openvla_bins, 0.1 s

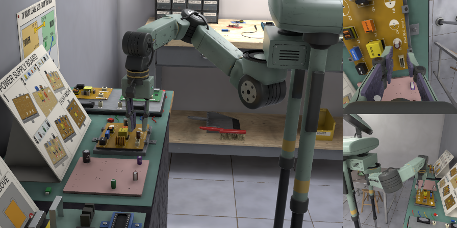R -99 31 1520, -1 93 37, 97 10 -21, 25. Base. Camera 669, 2 -93 -37

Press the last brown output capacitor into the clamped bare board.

128 133 111 128 120 125 54 128 128 128
